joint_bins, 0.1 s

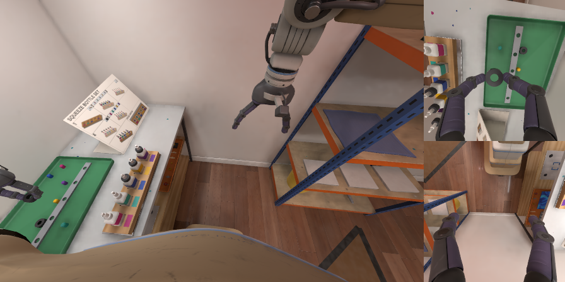R joints 120 5 -103 83 -84 31 76, 399 -98 1239, 0 0 -100, 0 100 0, 126, tips 0 -74 146, 0 74 147. L joints 125 36 120 101 31 24 50, 167 627 1068, -11 -2 -99, -18 98 0, 29, tips 0 23 146, 0 -23 146. Torso joints 685. Base. Camera 92 14 1548, 61 6 -79, 11 -99 0

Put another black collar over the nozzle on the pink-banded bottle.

128 126 127 126 128 129 127 255 128 128 128 128 128 128 127 129 129 126 128 129 128 28 128 128 128 128 128 128 128 127 128 128
